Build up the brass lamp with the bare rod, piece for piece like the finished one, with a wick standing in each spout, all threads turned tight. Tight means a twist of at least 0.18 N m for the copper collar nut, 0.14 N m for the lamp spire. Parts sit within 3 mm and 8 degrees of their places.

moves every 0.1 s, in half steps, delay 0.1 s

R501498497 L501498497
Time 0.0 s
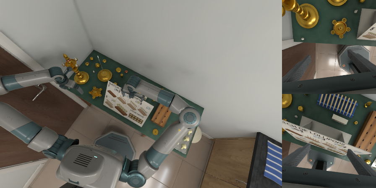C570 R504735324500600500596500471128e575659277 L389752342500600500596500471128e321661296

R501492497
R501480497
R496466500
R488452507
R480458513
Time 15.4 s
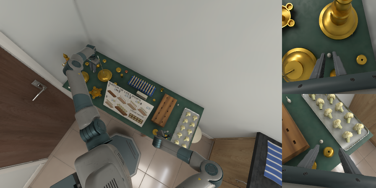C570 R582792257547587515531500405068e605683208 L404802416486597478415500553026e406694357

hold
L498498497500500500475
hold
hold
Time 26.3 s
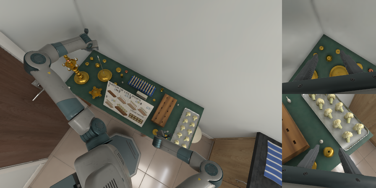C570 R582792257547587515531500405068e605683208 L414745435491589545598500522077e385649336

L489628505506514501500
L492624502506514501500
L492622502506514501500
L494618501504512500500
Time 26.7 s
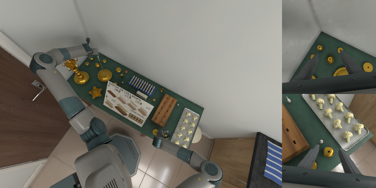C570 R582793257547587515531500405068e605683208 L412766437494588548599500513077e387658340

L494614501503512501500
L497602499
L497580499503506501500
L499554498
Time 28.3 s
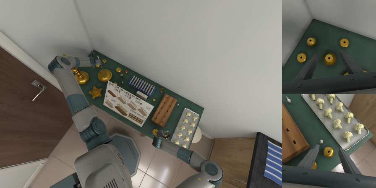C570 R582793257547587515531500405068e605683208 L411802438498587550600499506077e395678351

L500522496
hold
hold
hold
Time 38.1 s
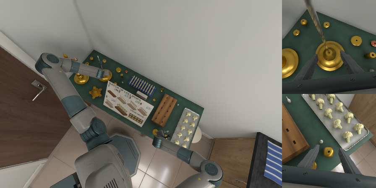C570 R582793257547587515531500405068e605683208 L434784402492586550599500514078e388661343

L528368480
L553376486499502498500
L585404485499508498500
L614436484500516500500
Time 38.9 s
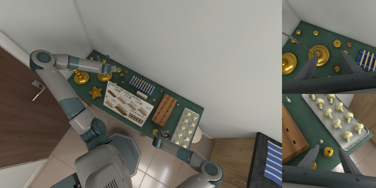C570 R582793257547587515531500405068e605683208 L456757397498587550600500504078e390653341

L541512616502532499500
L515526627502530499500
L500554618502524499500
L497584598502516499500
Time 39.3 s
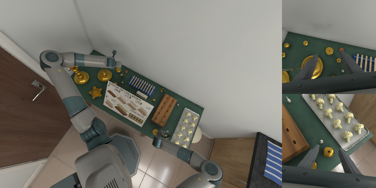C570 R582792257547587515531500405068e605683208 L466759412506587549599500487078e394660346

L499614567
L502630538502504499500
L504636518
L501630506
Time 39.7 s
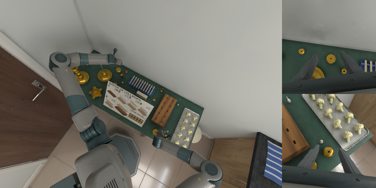C570 R582793257547587515531500405068e605683208 L466774426510587548598500480078e398672352

L501606502
L499576498
L498542497
hold
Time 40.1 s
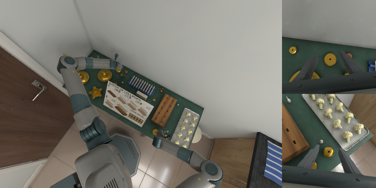C570 R582793257547587515531500405068e605683208 L467792427511587549598500479078e403683355

hold
hold
L499498498
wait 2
L501506497
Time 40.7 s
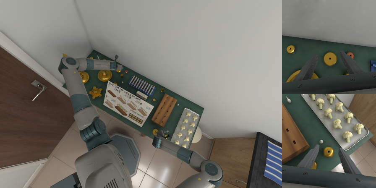C570 R582793257547587515531500405068e605683208 L467795427511587549598500479078e403685355

L501516497
L501534497
L499548498
L500552496
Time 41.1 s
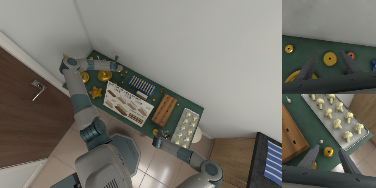C570 R582792257547587515531500405068e605683208 L467798427511587549598500479078e404687356

L498544497
L498528497
L498516497
L499506498
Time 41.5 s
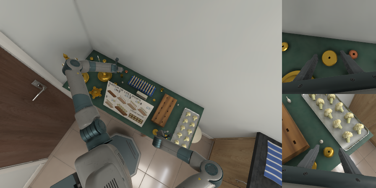C570 R582793257547587515531500405068e605683208 L467806427511587549598500479078e405692356

hold
hold
L501498497500500500460
L500498496500500500460
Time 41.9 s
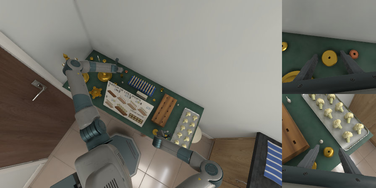C570 R582793257547587515531500405068e605683208 L467806427511587549598500479077e406693356

L500498496500500500460
L498498497500500500490
L498498497500500500490
L498498497500500500490
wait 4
L499490498
L499478498
L499454498
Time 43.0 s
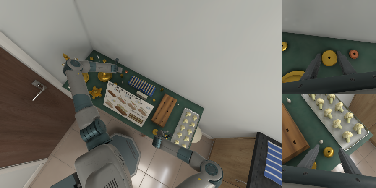C570 R582793257547587515531500405068e605683208 L467806427510587549598500479055e406693356

L499428498502496499500
L498398497502488499500
L497374495500478500500
L492356495500470500500
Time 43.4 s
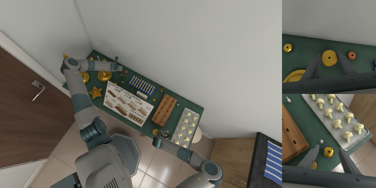C570 R582792258547587515531500405068e605683208 L467798427510587549598500481055e404687356

L490348495500464500500
L490346495500460500500
L490344495500456500500
L487344494500454500500
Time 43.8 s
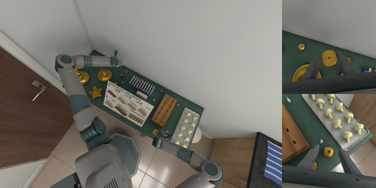C570 R582793257547587515531500405068e605683208 L465776427501587550600500499055e400677354

L486342492500454500500
L482342490500454500500
L478342488500452500500
L470346481500452500500
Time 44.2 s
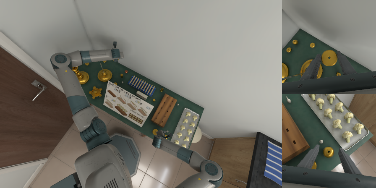C570 R582793257547587515531500405068e605683208 L464752426489587549597500523055e399673352

L459350476500452500500e506516506
L436368462500452500500
L415386449500454500500
L393404437501454502500
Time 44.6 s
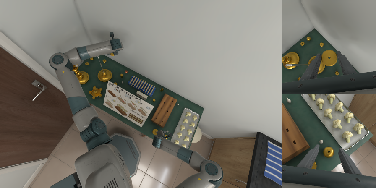C570 R582793257547587515531500405068e605683208 L458730423477587544588500547055e399673352

L384418430501458502500
L383426429500460500500
L391436433498464501500
L420462450498472501500
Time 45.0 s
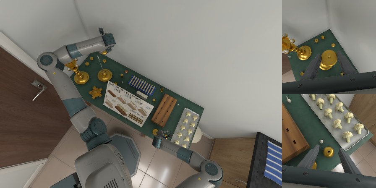C570 R582792257547587515531500405068e605683208 L442716414467586538576499565055e390661344

L451492469
L476506484
L490508492500496500500
L497500495
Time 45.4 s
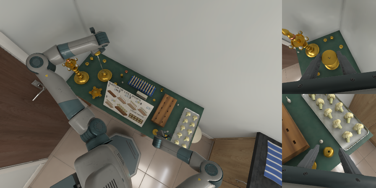C570 R582792257547587515531500405068e605683208 L432713408463587534567500574055e385655338

hold
hold
hold
L499506498
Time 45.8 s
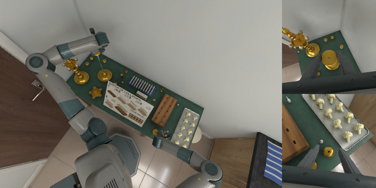C570 R582792257547587515531500405068e605683208 L431714407463587533567500574055e385655338

L499516498
L499532498
L501542497
L501548497
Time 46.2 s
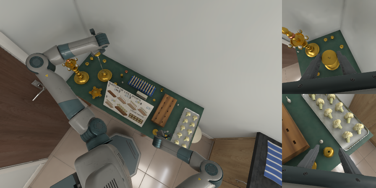C570 R582793257547587515531500405068e605683208 L431716408463587533567500574055e385656338

L501552497
L500562496
L500574496
L500598496
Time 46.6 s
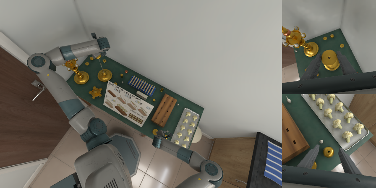C570 R582793257547587515531500405068e605683208 L431725408463587533567500575055e385657339

L500620496
L500638496
L500644496
L500648496
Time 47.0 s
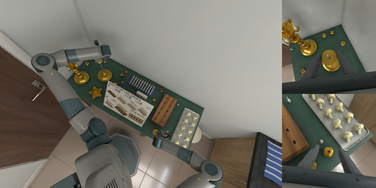C570 R582792257547587515531500405068e605683208 L431742408463586533567500575055e387660342

L500646496
L500646496
L500640496
L500622496
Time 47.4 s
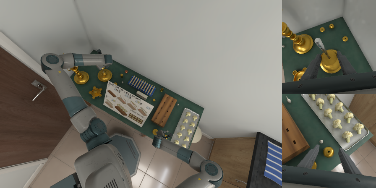C570 R582792257547587515531500405068e605683208 L431766408463587533567500575055e392667347

L500600496
L500574496
L500552496
L498532497
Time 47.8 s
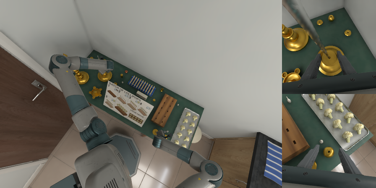C570 R582793258547587515531500405068e605683208 L432784408463587533567500575055e396675351

L500520496500500500515
L501510497
hold
hold
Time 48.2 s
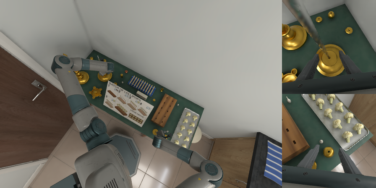C570 R582792257547587515531500405068e605683208 L431788408463587533567500575070e398678352

L499498498
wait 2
L501490494
L505482492
L510468487
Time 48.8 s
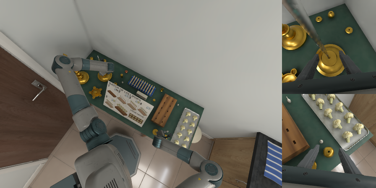C570 R582793257547587515531500405068e605683208 L432789408463587533567500575070e398678352

L516454481
L525440475
L527430472500500500490
L529414471e483480487
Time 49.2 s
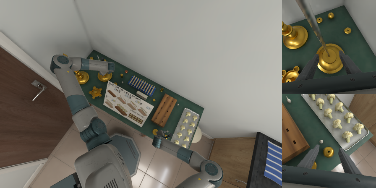C570 R582793257547587515531500405068e605683208 L434783406463587533567500575070e397675351

L527400472e482478485
L523382476e477474481
L515370482
L509358488
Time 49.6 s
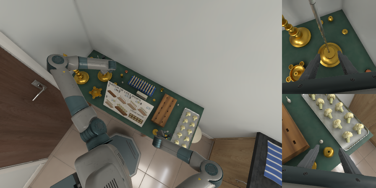C570 R582793257547587515531500405068e605683208 L438769402463587534567500574060e394671349

L504354491
L503350493
L500348496
L498348497
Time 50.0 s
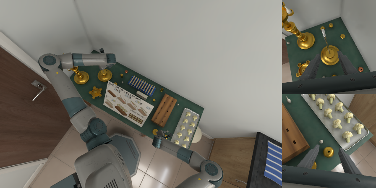C570 R582792257547587515531500405068e605683208 L440747400463587534567500574060e389665345

L494348499
L489348505e499450484
L484350512500502500500e506418475
L475354525500504500500e510396466
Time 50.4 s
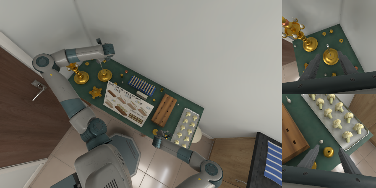C570 R582793257547587515531500405068e605683208 L439724401463587533567500574060e387661342

L466362537500508500500e510390459
L451384558501510502500e506414464
L434410576503510501500e500448474
L418442595503512501500e497484488
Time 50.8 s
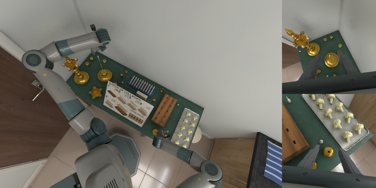C570 R582792257547587515531500405068e605683208 L435703406464587534569500572060e388645336

L407470604502512499500e494508499
L401486610502512499500
L399494611503512501500
L399496611503512501500
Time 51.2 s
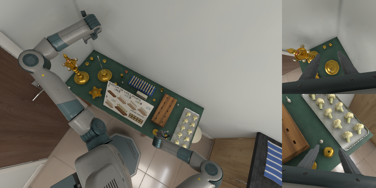C570 R582793257547587515531500405068e605683208 L422696422467587536573500568060e387643334

L401502610502514503500
L405518605502514503500
L409540600504512502500
L425574584503512501500
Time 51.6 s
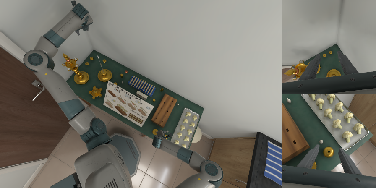C570 R582792257547587515531500405068e605683208 L407696439469587538578500563060e388648338

L440604567503512501500
L458626547503510501500
L471638532504510502500
L483644518501508502500
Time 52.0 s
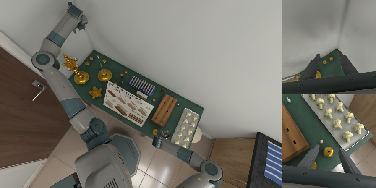C570 R582793257547587515531500405068e605683208 L396710451472587540582500558060e389658342

L490646511501506502500
L493648504
L498650501
L499648498
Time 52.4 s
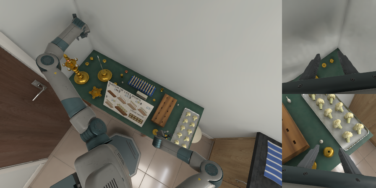C570 R582792257547587515531500405068e605683208 L394733454473587542584500555060e389664344

L501648497
L500646496
L500646496
L500644496
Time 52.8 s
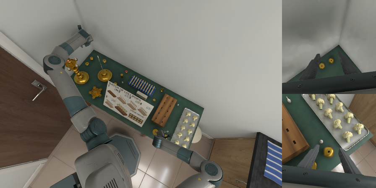C570 R582792257547587515531500405068e605683208 L394756455473587542584500555060e392671347

L500642496
L500634496
L498622497
L500596496
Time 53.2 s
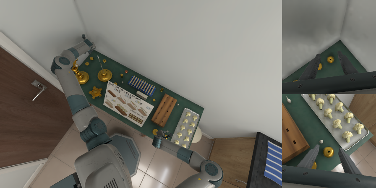C570 R582793257547587515531500405068e605683208 L394779455473587542584500555060e397680352

L500570496
L500540496
hold
hold
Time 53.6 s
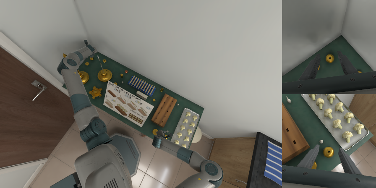C570 R582793257547587515531500405068e605683208 L394793455473587542584500555060e402688355

hold
hold
L501506497
L501520497
L500542496
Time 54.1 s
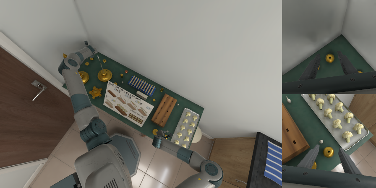C570 R582792257547587515531500405068e605683208 L394794455473587542584500555060e402689355

L500558496
L500558496
L501548497
L501532497
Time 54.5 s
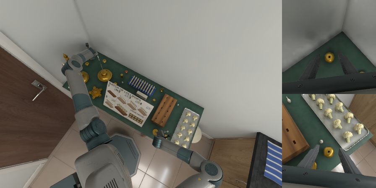C570 R582793257547587515531500405068e605683208 L394802455473587542584500555060e405694356

L500520496
hold
hold
hold
